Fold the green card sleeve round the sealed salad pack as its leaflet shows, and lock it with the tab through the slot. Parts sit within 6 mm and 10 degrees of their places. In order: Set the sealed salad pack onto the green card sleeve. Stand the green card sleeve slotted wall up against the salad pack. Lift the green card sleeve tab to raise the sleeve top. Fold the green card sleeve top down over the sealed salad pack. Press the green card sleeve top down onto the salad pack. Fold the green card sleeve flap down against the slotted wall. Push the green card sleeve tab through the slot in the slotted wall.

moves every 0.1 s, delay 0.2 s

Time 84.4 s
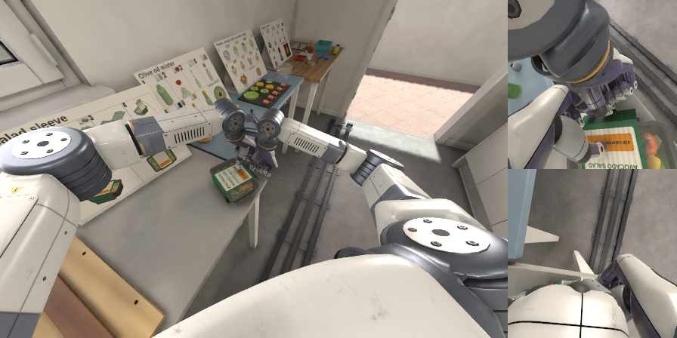C550 R496628347443572460559569542000t522545580i517549625m506544574r490540566l478539559e581592320 L488618349483594472450467420026t514483625i515426625m507457574r490460566l479461559e421553291

Ri500498499 L499501500
Lt501496500
Ri500499500 L499503500
R498500499 L498505500501499500500
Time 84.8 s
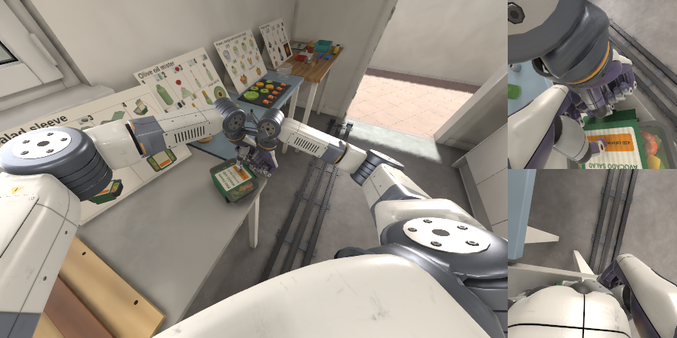C550 R496628347443572460559569542000t521545580i517548624m506544574r490540566l478539559e581592320 L488618349482594472450467420023t515480624i515426625m507457574r490460566l479461559e421553291

R497500499 L497507499e495509499
R497499499 L498507499501501500500e495513498
R498498500 L499506499501504499500e497515500
R499497500499500501500 L501506499500509499500e498517499
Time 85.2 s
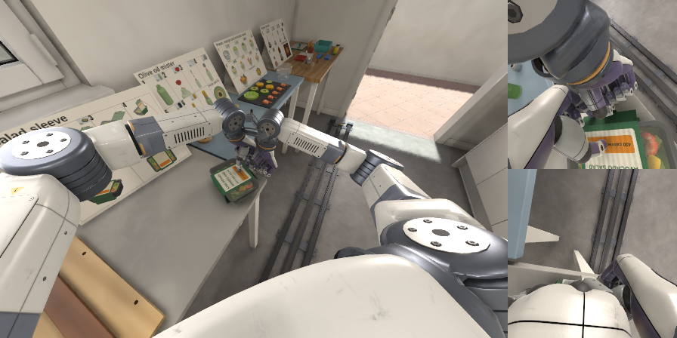C550 R495628347443572460559569542000t521544580i517548625m506544574r490540566l478539559e581592320 L488618349483594472450467420025t515481625i515426625m507457574r490460566l479461559e421553291

R499497500498500503500 L500506498501511500500t502493499e498518499
R499497500497500504500 L500506498501507500500t502492499
R500497501496500506500i500496499 Lt502491499
R500498501494500508500i501495498 Lt501490499
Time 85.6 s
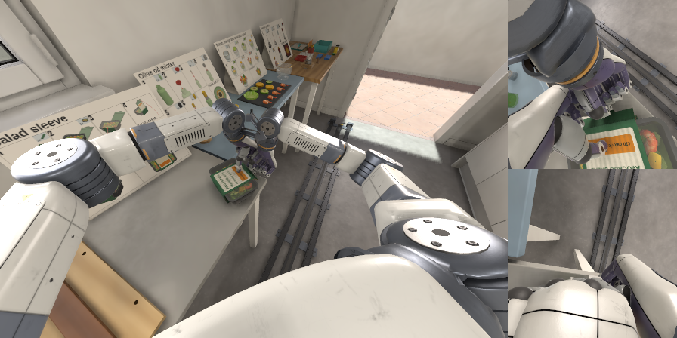C550 R495627346442571459558571541000t521545580i517550625m506544574r490540566l478539559e581592320 L489618349480594474442467426027t515483625i515426625m507457574r490460566l479461559e421559291

R500498501493500510500t499499500i501494498 Lt501489499
R500499501493500510500i501495498 L499506500500501500500t501488499i500501500
R501500502492500510500i501493498 L499506500499501501500
R501500501492500510500 L499506501498500502500t501487498
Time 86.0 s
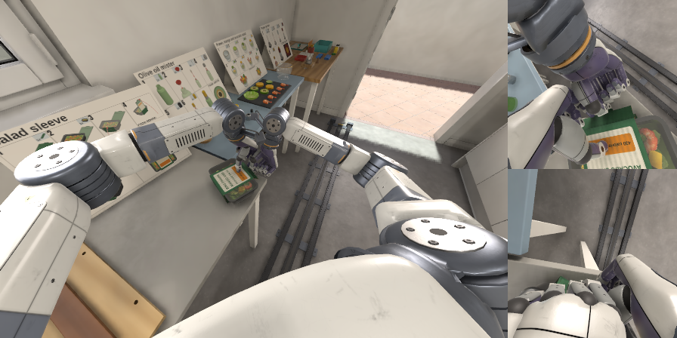C550 R495626346435561455550579536000t521544580i517551625m506544574r490540566l478539559e584593318 L489618349479594475440467427027t515483625i515426625m507457574r490460566l479461559e421560291

R501500501494500509500 L499506501498499502500
Rt501500500i501492497 L499506501t501486498
R499500500499499502500 L499505500500500500500
Ri501492497 L498505500500500500500t501486498
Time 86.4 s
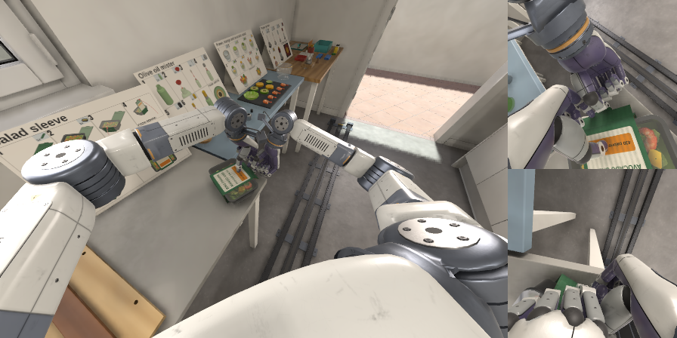C550 R495626347428547450539588527000t520544580i517550625m506544574r490540566l478539559e587595316 L489618349477593472441463428026t515483625i515427625m507457574r490460566l479461559e423559291

Ri501492497 Lt501486498
Lt501486498
Lt501485498
hold
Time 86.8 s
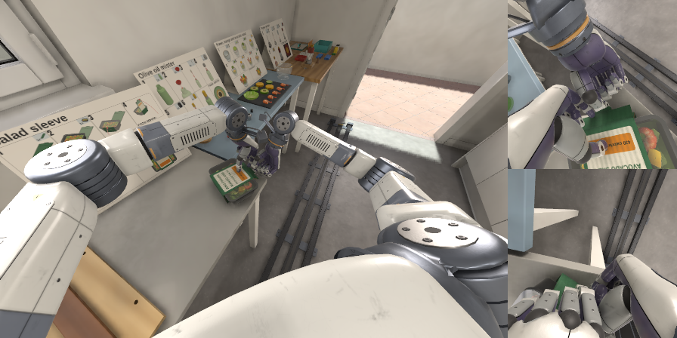C550 R495626347427546449537589527000t521544580i517548625m506544574r490540566l478539559e587595315 L489618349476593471441462428025t515482625i515426625m507457574r490460566l479461559e424559292

R498499500500500500500
Ri501494498 Lt501485497
R499500500 L499506501t501485497
Ri500497499
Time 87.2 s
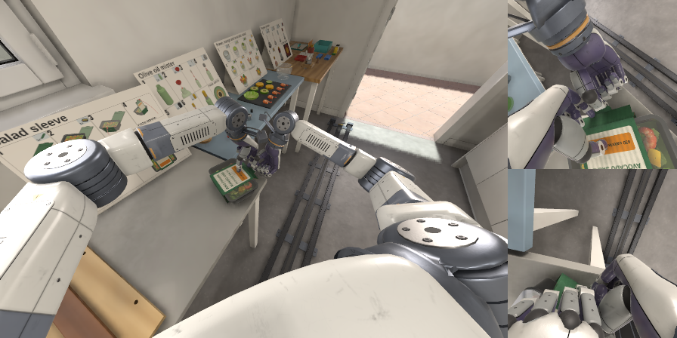C550 R495626347427545449537589527000t521544580i518545623m506544574r490540566l478539559e587595316 L489618349476593471441462428024t515481625i515426625m507457574r490460566l479461559e424559292

Li499501500
hold
R499501500500500499500i500498499
R500503501501500498500i500499499
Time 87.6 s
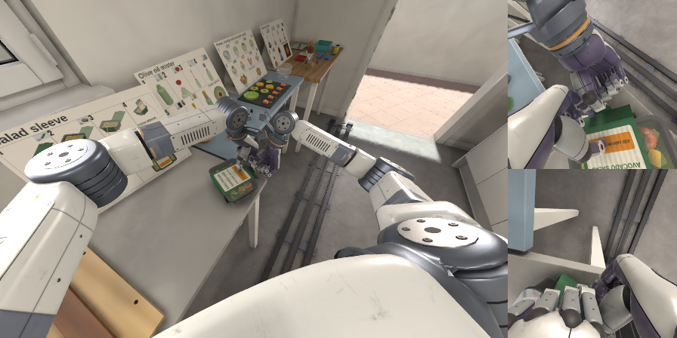C550 R495625347427545449537589527000t521544580i518545624m506544574r490540566l478539559e587595316 L489618349476593471441462429024t515480624i515426625m507457574r490460566l479461559e424559292

R501505501502500496500
R502506502504500495500t500501500i500499499 Li500502500
R503505503504500494500i500499500
R505503505505500493500 Li501503500
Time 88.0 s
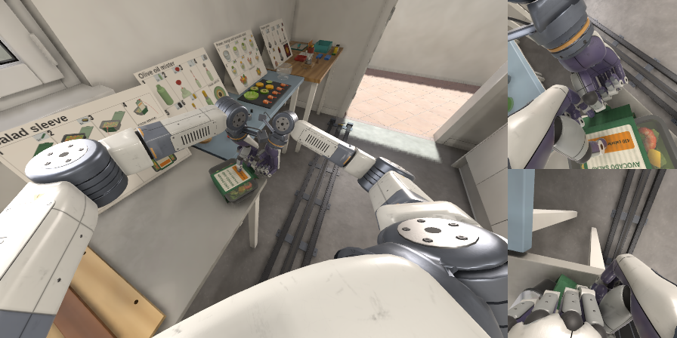C550 R495626347428548449539588528000t521543581i518544623m506544574r490540566l478539559e586595316 L489618349476593471441462429024t515480624i514425626m507457574r490460566l479461559e424559292

R506502506505500492500 Lt500487498
R506501505506500491500i499503501
R506498506506500491500i499504501 Li500504500
R506496505506500491500 Lt500488498
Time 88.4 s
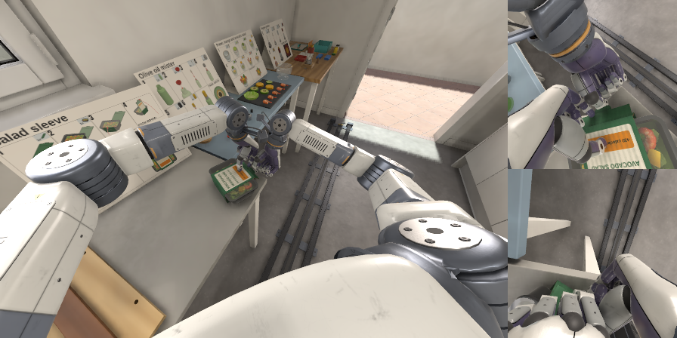C550 R497628348433557453547582533000t521544580i518544623m506544574r490540566l478539559e586594317 L489618349476593471441462429023t515479624i515425626m507457574r490460566l479461559e424559292

R506496505505500492500i500502501
R505496505504500494500
R503497504503500496500i500499500 Li501504499
R501498502i500499500
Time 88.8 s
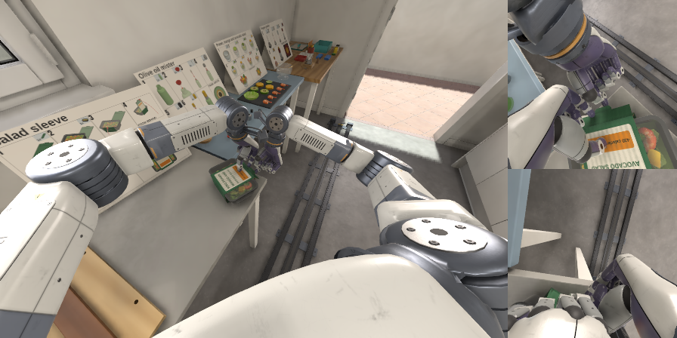C550 R500627350441569458556573540000t521544580i517548624m506544574r490540566l478539559e585591319 L489618349476593471441462429023t515479624i515425626m507457574r490460566l479461559e424559292

Lt500489498
Li500505499
hold
hold
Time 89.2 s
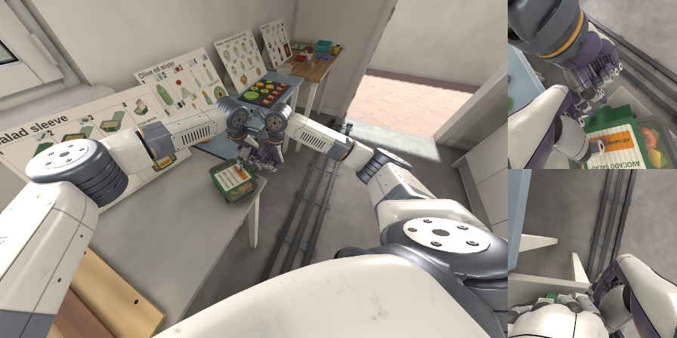C550 R501626351443572460559570542000t521544580i517547624m506544574r490540566l478539559e585590320 L489618349476593471441462428023t515479624i515425626m507457574r490460566l479461559e424559292

hold
L497506501501497499500
L497506501502495499500t499489498i500505498
L496506502502492499500
L495506503502491499500i500506499
L495506503502490499500
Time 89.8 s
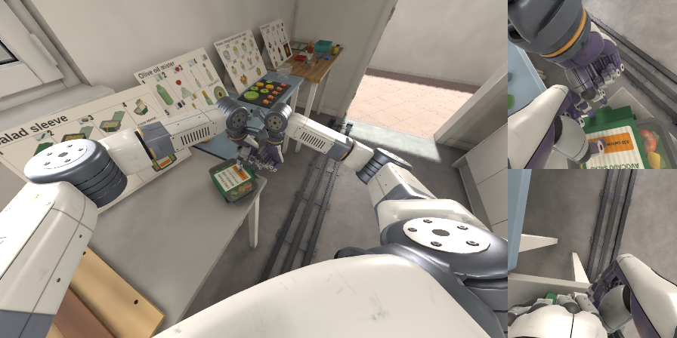C550 R501626351443572460558570542000t521544580i517547624m506544574r490540566l478539559e585590320 L489618349478593471444463426024t514480624i515425625m507457574r490460566l479461559e424559292

L495505503503489499500t503488499
L495505503503489499500t503487499
L495505504503489499500t504486499
L496505503503491499500t505485498i499507499
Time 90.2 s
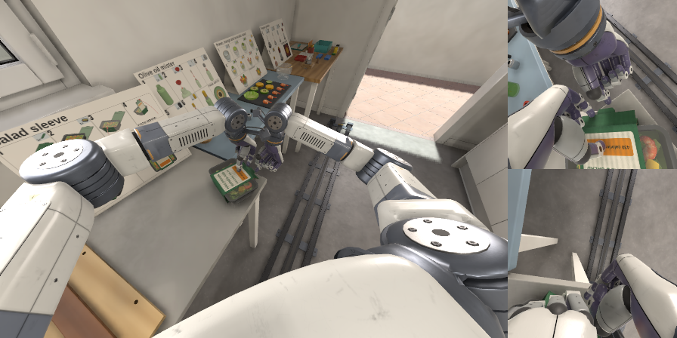C550 R501626351443572460558570542000t521544580i517547624m506544574r490540566l478539559e585590320 L488618349482594469453465419026t512482624i515425625m507457574r490460566l479461559e423559291

R500501501 L497505502503492499500t506484498
L497505502t507483498
Lt508482497
hold
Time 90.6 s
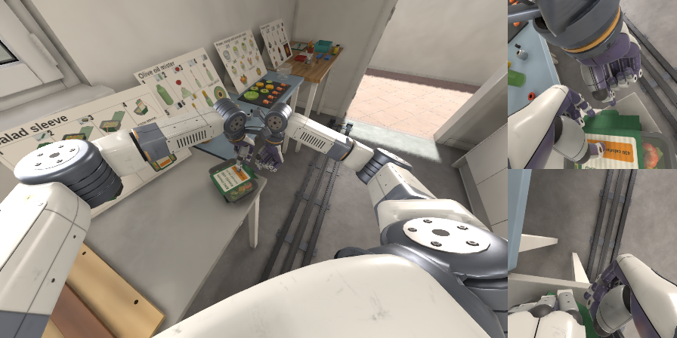C550 R501626351443572460558570542000t521544580i517547624m506544574r490540566l478539559e585590320 L488618350487594470462467414028t511484625i515425626m507457574r490460566l479461559e421559291

Lt509481497i500509499
Lt509481497
Lt510480497
Li499510498
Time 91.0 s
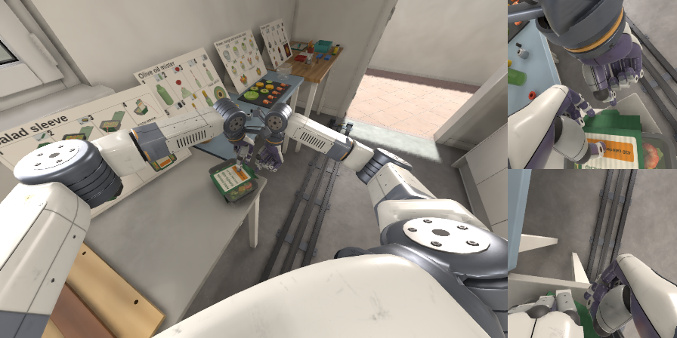C550 R501626351443572460558570542000t521544580i517547624m506544574r490540566l478539559e585590320 L488618350487594469462467414027t512483625i515425626m507457574r490460566l479461559e421559291

hold
Lt506485497
Li500504499
R502500503500500499500 L499508500t505488497i501503499
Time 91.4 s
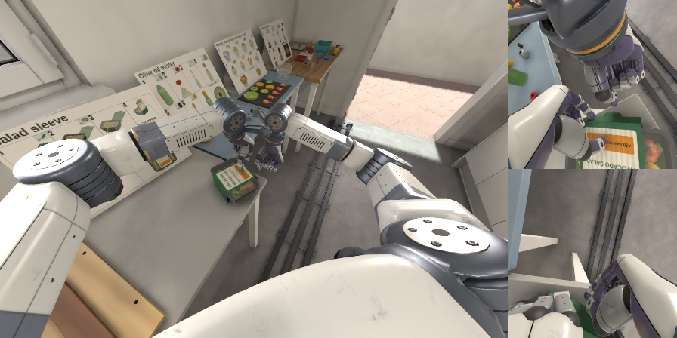C550 R501626351443572460558570542000t521544580i517547624m506544574r490540566l478539559e585591320 L488617351487595470462467413018t517476624i514430625m507457574r490460566l479461559e421559291

R505499505 L499508501t504489497i500502499
R507498506 L500508501t504490498
R508498507 L500508501t503492499i500503500
R509498507 L500507500503500499500t502493499i500502500
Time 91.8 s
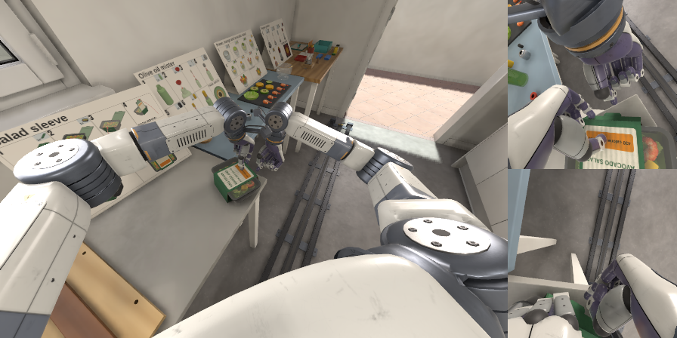C550 R503626352444572460559569542000t521544580i517547624m506544574r490540566l478539559e585590320 L488617351487595470462468413017t518475623i515429625m507457574r490460566l479461559e421559291

R509498507501500499500 L499506499505502497500t502494499
R508497506 L499505498508505496500t502494499i500501500
R507495504 L498504497511506495500t502495499e475503491
R506492501 L498503496513506494500t501496499i501501500e473503490
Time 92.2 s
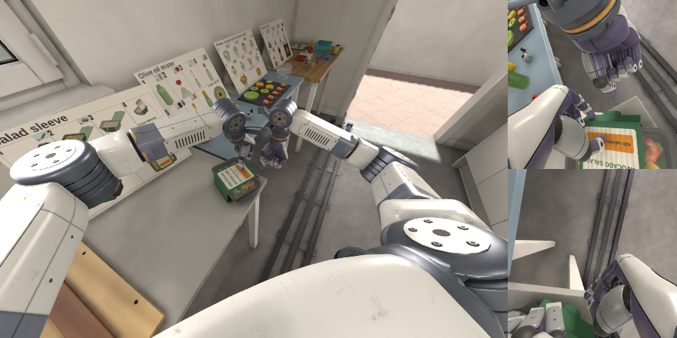C550 R506624354444573461560568542000t521544580i517547624m506544574r490540566l478539559e587589319 L489617351489596474459472413018t517476624i515428625m507457574r490460566l479461559e420559291

R505489497 L497502496514504493500t500497500i501500500
R503485492 L497502496514502492500t499499500
R502483489 L497501496513501493500t499500501i500498501
R502482488e507486502 L497502497511500494500t498502501
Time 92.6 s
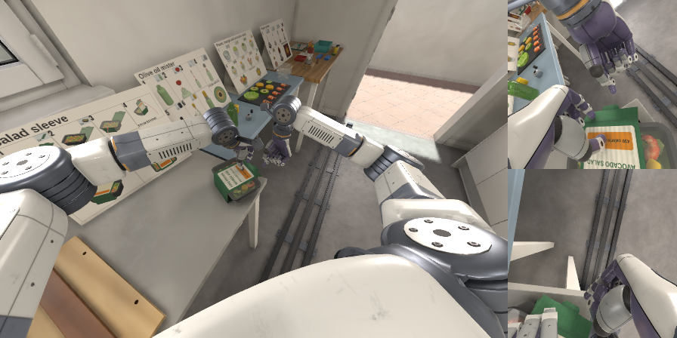C550 R508621354444573461560568542000t521544580i517547624m506544574r490540566l478539559e589587319 L489616350495600492451491413017t518474623i516429625m507457574r490460566l479461559e411560288

R502484489e509482502 L498502498509500495500t498503501
R503486491 L498503499t498505501
R502489493 Lt498506501
R501494496 Lt498507501
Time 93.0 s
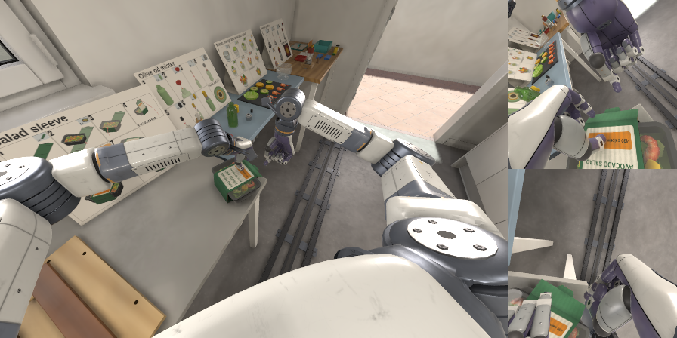C550 R509614349444573461560568543000t521544580i517547624m506544574r490540566l478539559e592582319 L489615349503600505450506413017t517474624i516427626m507457574r490460566l479461559e404562284

Lt497508501
Lt497509501
Lt497510501
Lt497510501
